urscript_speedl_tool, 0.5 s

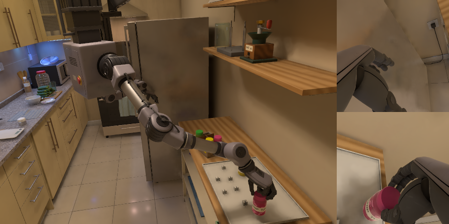R 338 707 765, 0 100 0, 92 0 -38, 40, tips 14 19 124, 23 75 125, 5 75 125, -12 42 56, -27 39 53. L -190 693 1894, 0 100 0, -80 0 -60, 96, tips 15 12 123, 26 -105 124, 5 -106 125, -16 -106 122, -40 -102 103. Base. Camera 1699, -2 38 92, 100 6 0

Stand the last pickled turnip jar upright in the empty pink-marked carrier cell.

speedl(in_tool([0.140, -0.105, -0.104, 0.00, 0.00, -0.20]), a=5) # right
rq_move(187) # right
set_thumb([0.000, -0.006, 0.005]) # right
set_index([0.000, 0.004, 0.001]) # right
set_middle([0.000, 0.003, 0.002]) # right
set_ring([0.000, 0.000, 0.000]) # right
set_little([-0.001, 0.003, -0.001]) # right
speedl(in_tool([0.000, 0.000, 0.000, 0.00, 0.00, 0.00]), a=5) # left
rq_move(0) # left
set_thumb([0.000, 0.000, 0.000]) # left
set_index([0.000, 0.000, 0.000]) # left
set_middle([0.000, 0.000, 0.000]) # left
set_ring([0.000, 0.000, 0.000]) # left
set_little([0.000, 0.000, 0.000]) # left
set_base([0.000, 0.000, 0.000])
